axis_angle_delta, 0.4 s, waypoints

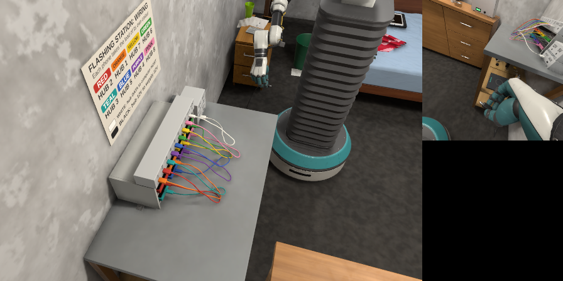R 310 -312 783, -2 30 -95, 100 -3 -4, 5, tips 17 32 125, 22 54 125, 4 50 122, -10 40 66, -21 39 59. Base. Camera 1536 -151 1768, -61 -22 -76, -34 94 0

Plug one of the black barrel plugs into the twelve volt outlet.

position: 0.0 0.0 -0.1; rotation: 0.61 0.28 -0.74 0.3; gripper: 0.0; thumb: 0.1 1.0 -0.2; index: -0.1 -0.5 -0.2; middle: 0.0 -0.4 -0.1; ring: 0.0 0.0 0.0; little: 0.0 0.0 0.0
base: 0.0 0.0 0.0
